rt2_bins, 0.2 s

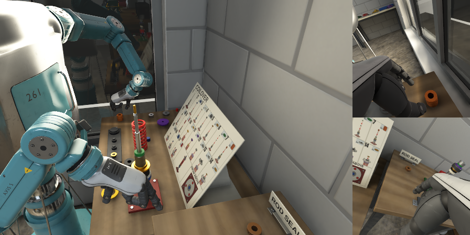R 439 -220 920, 0 14 -99, 100 -4 0, 72, tips 15 -12 123, 16 105 124, 6 44 74. L 177 425 786, -19 36 -91, 89 45 0, 27, tips 15 -18 124, 15 -76 126, 6 -43 74. Base. Camera 573 -535 1329, -10 85 -51, 99 12 0

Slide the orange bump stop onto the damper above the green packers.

0 128 128 128 128 128 128 65 128 128 128 128 128 128 128 128 128 122 135 114 128 128 128 184 128 128 128 128 128 128 128 128 128 128 128 128
